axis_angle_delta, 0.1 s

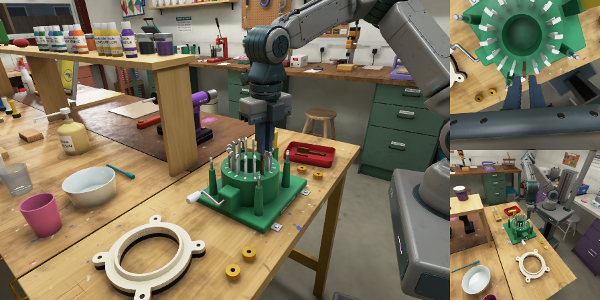R 477 102 1038, 0 0 -100, -58 -81 0, 11. Camera 316 643 1312, 39 -80 -44, -91 -42 -4

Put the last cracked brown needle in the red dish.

position: 0.1 0.0 -1.5
